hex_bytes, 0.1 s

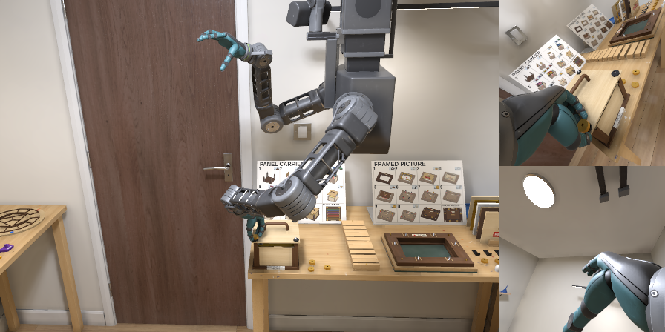R -125 158 1530, -61 34 -71, -48 -88 -1, 96, tips 15 -12 123, 21 106 124, 4 106 125, -13 107 122. L -2 846 1502, -1 100 0, -59 -1 -81, 26, tips 15 -26 124, 24 -67 125, 6 -68 125, -10 -41 60. Base. Camera 992, -1 35 94, 100 3 0

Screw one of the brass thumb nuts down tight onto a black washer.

8008008008008008000008008008008008008008008008008008008008067FA7FF80180959CB8F800800800800800800800800800800805817800800800
